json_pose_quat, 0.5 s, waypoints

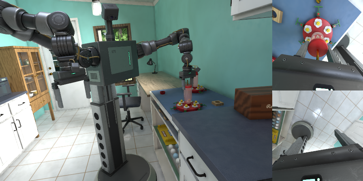R 315 -471 310, 0 0 -100, 0 -100 0, 110. L 462 306 181, 0 0 -100, -49 -87 0, 57. Base. Camera 893 -768 481, -63 73 -25, 77 63 -10
{"right": {"position": [0.315, -0.471, 0.310], "rotation": [0.000, -1.000, 0.000, -0.001], "gripper": 0.110}, "left": {"position": [0.462, 0.306, 0.181], "rotation": [0.001, -0.967, 0.253, -0.002], "gripper": 0.057}, "base": [0.000, 0.000, 0.000]}

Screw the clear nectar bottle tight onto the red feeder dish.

{"right": {"position": [0.316, -0.471, 0.310], "rotation": [0.000, -1.000, 0.000, 0.000]}, "left": {"position": [0.462, 0.306, 0.172], "rotation": [0.000, -0.738, 0.675, -0.002], "gripper": 0.048}}
